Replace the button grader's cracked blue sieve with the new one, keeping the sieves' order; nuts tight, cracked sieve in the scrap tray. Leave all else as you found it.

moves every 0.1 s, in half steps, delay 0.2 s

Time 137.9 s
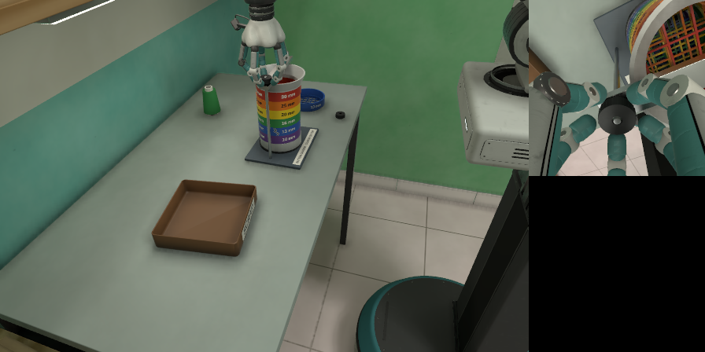C538 R500601481500600500599500484038t500473646i525492647m516522647r485521647l475492647e586493450

R503498503500488500500t500504500i496501500m497496500l504501500
R501498501500462500500t500504498i493502497m496494497r504494497l507502497
R504498501500438500500t500509495i486504492m492489493r508489492l514505492
R504498501499426501500t500512493i481504489m490485489r512486489l519507488
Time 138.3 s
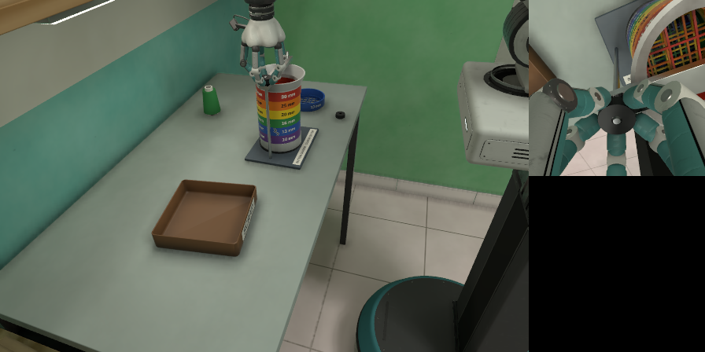C538 R500601481500600500600500493028t500478647i521494647m513519647r487517647l478493647e586493450

R503498500499428501500i481501490m492485491r513488490l517509489
R503496500500454500500i481500490m494486492
Ri481499490r514490491l516510490
hold
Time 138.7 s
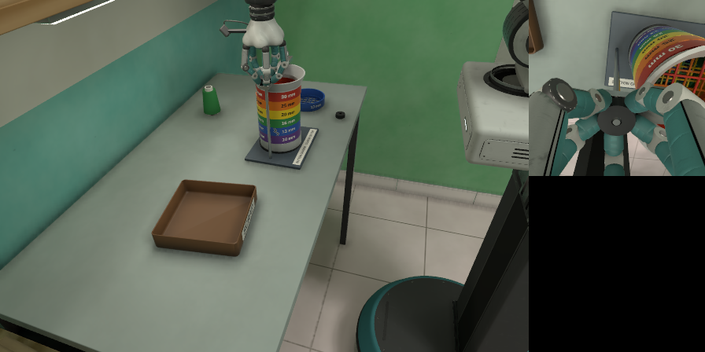C538 R500602481500600500591500542024t500479646i521496646m511517645r486514646l480492646e586493450

hold
Rm491487491l517506490
hold
R503494500t500507497i486500494m493492495r507492495l511504494
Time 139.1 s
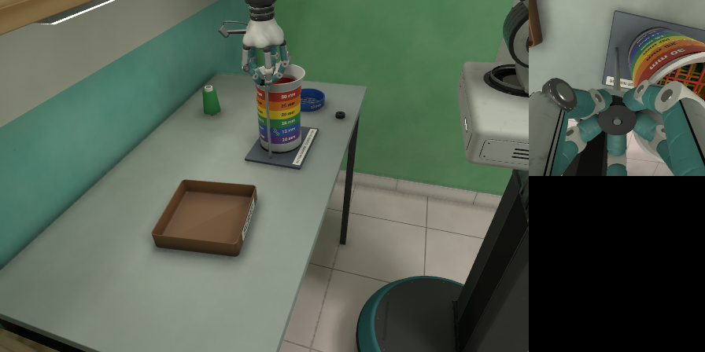C538 R500602481500600500589500545025t500479646i521494646m513516645r489516646l480495646e586493450

Ri486499493
hold
Rt500507496
Rt500508496i484500492m491492494r508492494l513504493
R501494501500492500500t500510494i481501490m490489492r509489492l515505491
R501494501500456500500t500511494i480502489m488488491r510488491l517505490
R503494500500420500500
R503494500499402501500m489488491
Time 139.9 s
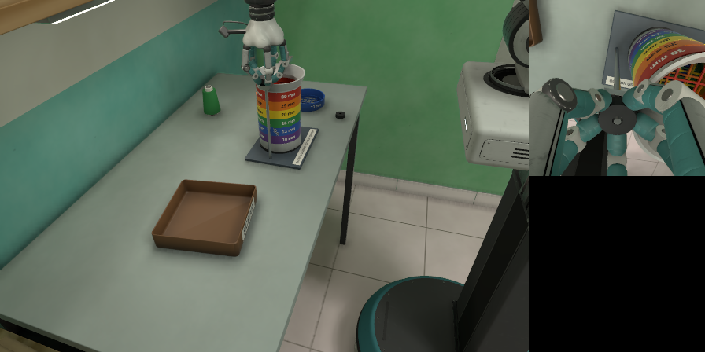C538 R500602481500600500586500551025t500479645i521494646m513517646r489516646l480494646e586493450

R503494500499398501500i480501489
R503494500500398500500
R501494499500398500500
R501494499500396500500
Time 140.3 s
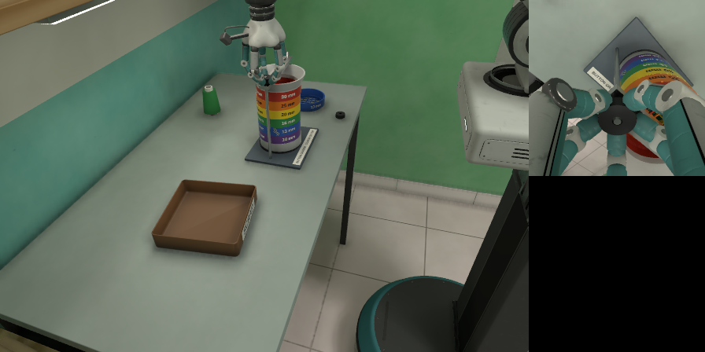C538 R500602481500600500530500595025t500479645i521494646m513517645r489516646l480494646e586493450

R503494500500396500500
R501494499500398500500
R503494497500398500500
R504494498500398500500
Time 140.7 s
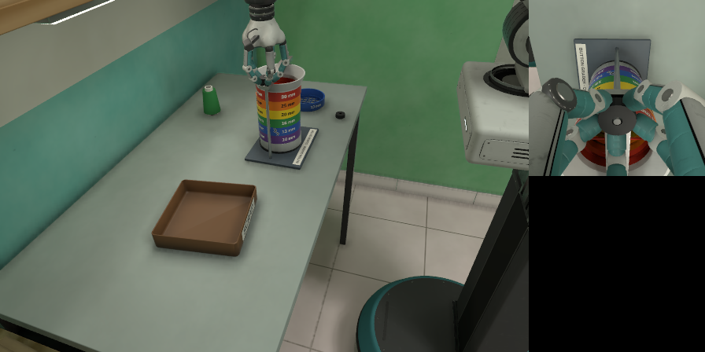C538 R500602482500600500463500593025t500479645i521494646m513517645r488516646l480494646e586493450

R504494498500398500500
R504494498500398500500i480500489
R504494498500398500500
R504494498500396500500
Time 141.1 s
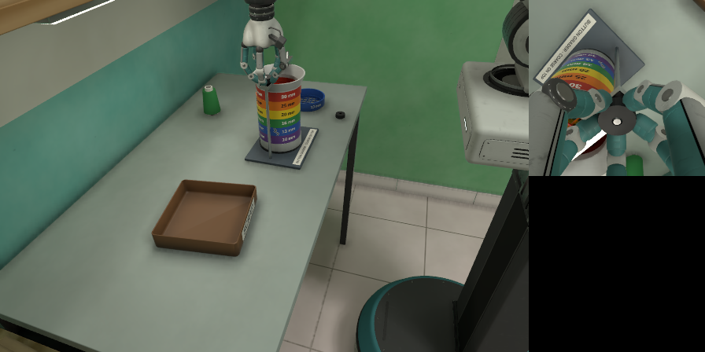C538 R500602482500600500409500541025t500479645i520494646m512517645r488516646l480494646e587493450

R504494498500396500500
R504494498500398500500
R504494498501398499500
R506494500501398499500
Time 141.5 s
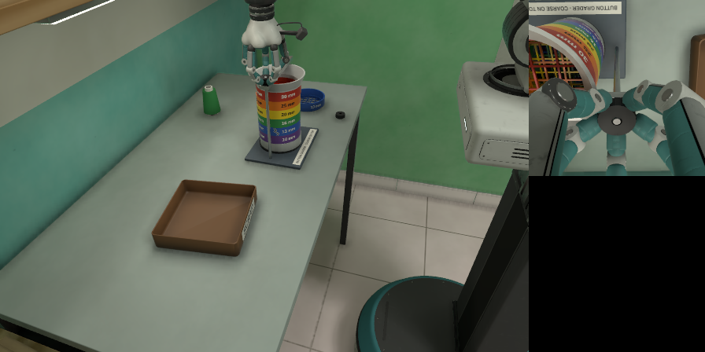C538 R500602481499600500406499465025t500479645i520494646m512517645r488516646l480494646e587493450

R506494500500398500500t500511494i480499489m489489492r512489491l518505489
R506494500499398499500
R506494500500398500500
R504494501500398500500
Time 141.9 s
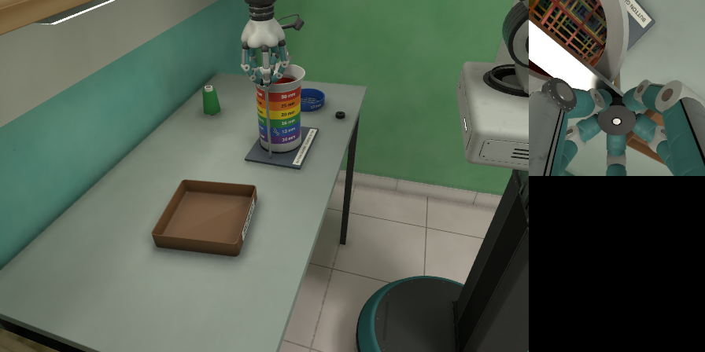C538 R500602481500600500457500410024t500479645i520494646m512516645r488515645l480493646e587493450

R504494501500398500500
R504494501500398500500
R504494501500396500500
R504494501500398500500
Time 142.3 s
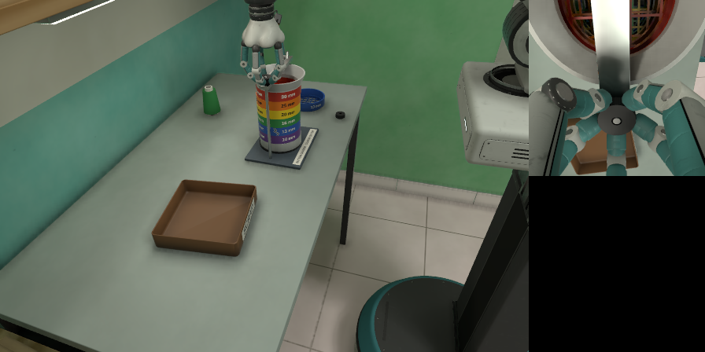C538 R500601481500600500532500405024t500479645i520494646m512516645r488515645l480493646e586493450

R504494501500428500500
R504494501500470500500r511490492
hold
hold
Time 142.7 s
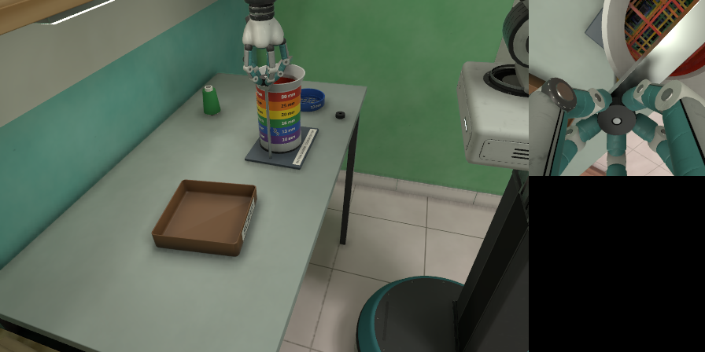C538 R500601481500600500585500447024t500479645i520494646m512516645r488515645l480493646e586493450

Rt500508496i487501493m493493495r507493495l512503493
R503494500500502500500t500502499i497500499m498498499r502498499l503501499
R503494503500508500500t500499500i501500500m500501500r500501500l499500500
R503494503500518500500r500501500
R503496503500552500500t500499500m500501500r500500499
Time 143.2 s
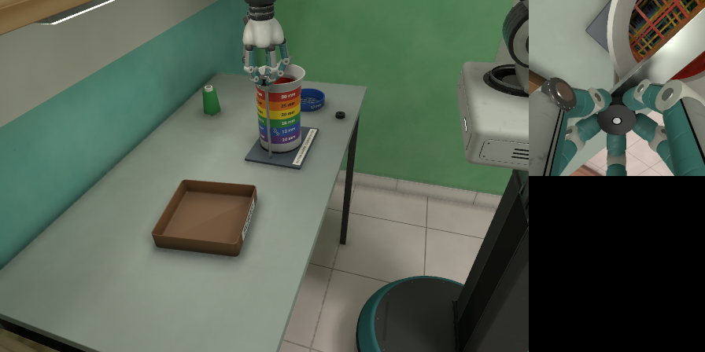C538 R500601481500600500586500448026t500478646i522494646m513517646r488516646l479493646e586493450

R504496501500586500500i501499499m500501499r500500499l500499499
R504498501500602500500t500496499i503499499m501503499r498502499l497498499
R503498500500606500500t500494500i505498501m503505500r495506500l495498500
R503500500500606500500t500494500m503504501r495507501
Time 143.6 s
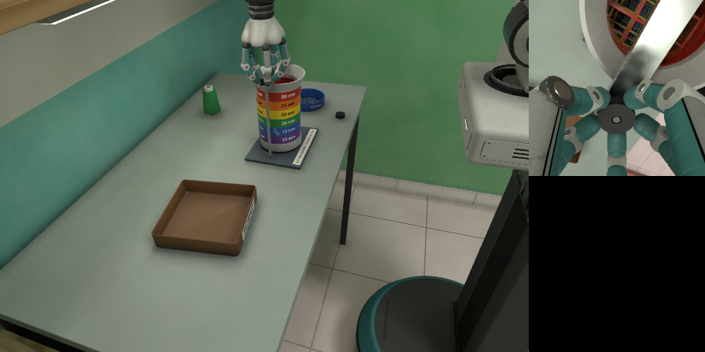C538 R500601481500600500553500415030t500476646i522493645m514518645r487518646l478493646e586493450

R501498501500606500500t500498501i503499501m502503501r496505501
R503498503500606500500r499502501
R504498501501606501500
R504498501500604500500
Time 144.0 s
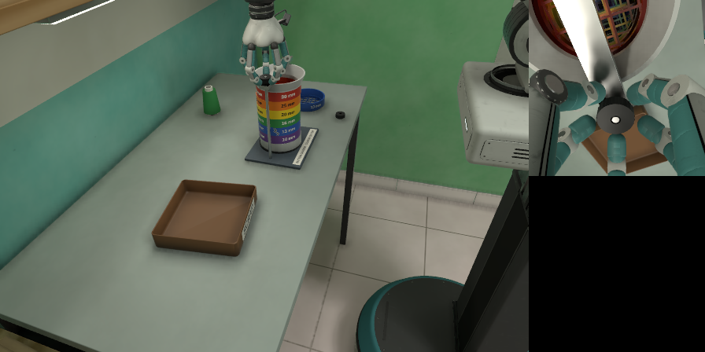C538 R500601481500600500476500403042t500471646i527492646m517523646r482524646l473491646e586493450

R503498500499604501500
R501498501500606500500r500499500
R501498501500606500500
R501498501500604500500
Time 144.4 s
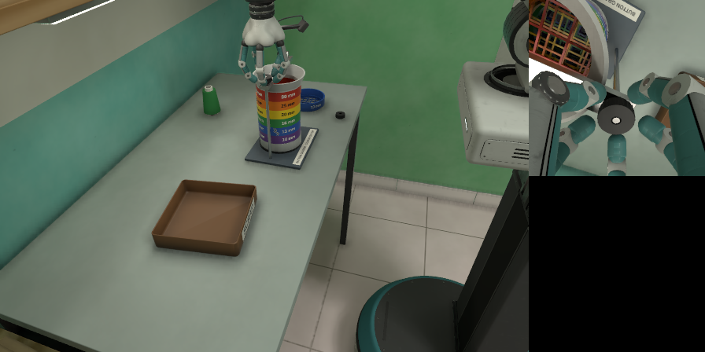C538 R500601481500600500420500441042t500471646i527491646m517523646r483524647l473491646e587493450

R504498501500604500500
R504498501500606500500
R504498501499606501500
R503498500499606501500
